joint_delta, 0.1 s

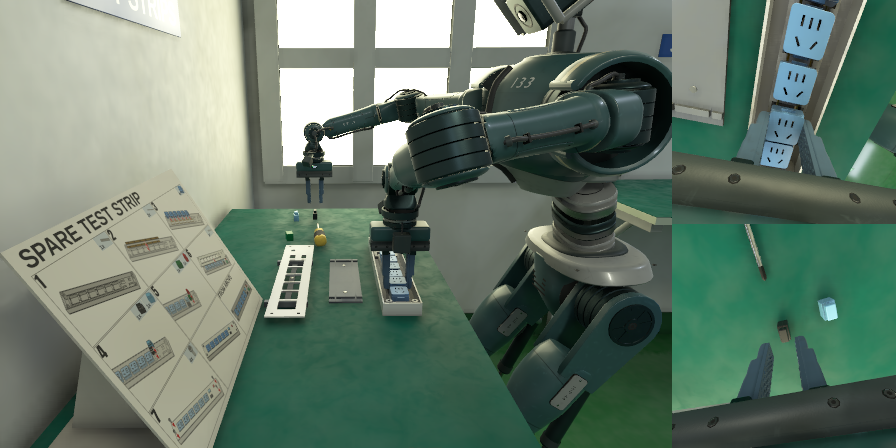R joints 87 57 -104 64 -84 75 -86, 525 -467 65, 0 0 -100, 100 4 0, 26. L joints 86 31 -110 119 -104 73 2, 335 85 32, 0 0 -100, -100 0 0, 33. Torso joints 386. Base. Camera 453 887 402, 0 -96 -30, -100 0 0

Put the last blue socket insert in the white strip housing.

L502502502502502500498467
